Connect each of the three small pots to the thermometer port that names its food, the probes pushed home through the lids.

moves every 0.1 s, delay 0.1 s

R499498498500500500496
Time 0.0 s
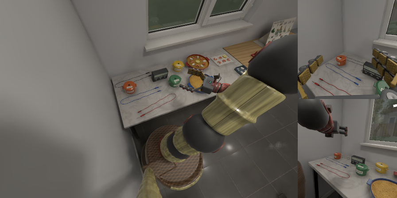C560 R555625364416513552552497585132e564534287

R498495500500500499500
R495491504500500498484
R489485512500499495500
R482480521500499491471
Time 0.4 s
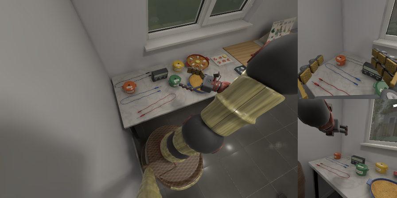C560 R554623366416515552552497585127e562533286

R474480532500498485500
R468486539500498481469
R465499543499496477500
R466513544499495474472
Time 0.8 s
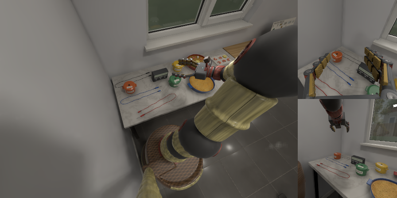C560 R543617380419533549547486587093e551529282

R469526542499494472500
R472536538499493471475
R476544533498491470500
R479550528497489470480
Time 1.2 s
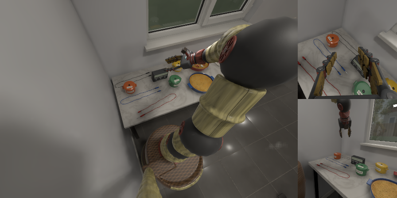C560 R531627396431560541532475591063e546528286

R482555523495488471500
R485558519494487472493
R488560515494487473500
R491561512494486474500
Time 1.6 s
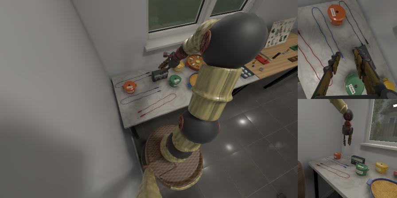C560 R524650406456586525504474596040e542532302

R493562508493486476500
R495563506492487479500
R497562504492489482500
R498559502493491485500
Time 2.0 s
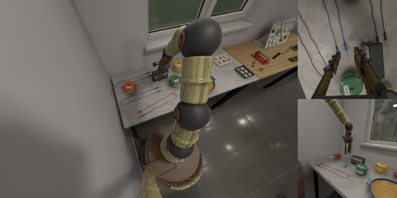C560 R520679411486599507476490597039e535542322

R499550501496493489500
R500539499498496494500
R501526498499498497500
R501515498
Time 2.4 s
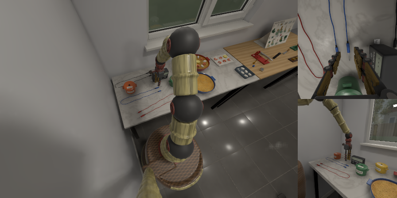C560 R520698411499600500467500595039e530554336

R500507499
hold
hold
hold
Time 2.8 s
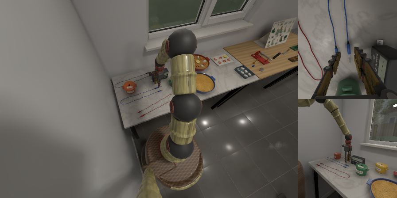C560 R520702411500600500467500594039e529557339

hold
hold
R500498498
R500497497
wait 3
R499504500500499500485
